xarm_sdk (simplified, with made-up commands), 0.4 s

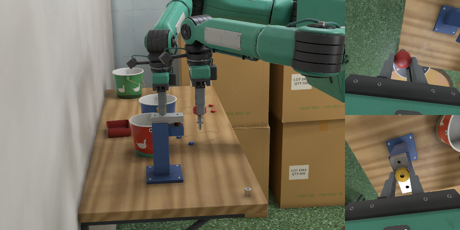R 616 -86 225, 0 0 -100, -27 -96 0, 28. L 562 143 292, 0 0 -100, -18 -98 0, 34. Base. Camera 941 1498 734, -21 -93 -31, -97 23 -3
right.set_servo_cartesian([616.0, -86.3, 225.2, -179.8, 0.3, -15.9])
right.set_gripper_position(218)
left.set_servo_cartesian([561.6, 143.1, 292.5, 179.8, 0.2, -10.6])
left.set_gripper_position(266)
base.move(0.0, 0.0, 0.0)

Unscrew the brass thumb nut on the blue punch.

right.set_servo_cartesian([617.9, -89.9, 224.3, -180.1, -0.1, 34.5])
right.set_gripper_position(1)
left.set_servo_cartesian([562.2, 142.8, 292.2, 179.8, 0.3, -10.6])
left.set_gripper_position(189)
base.move(0.2, -0.1, 0.0)
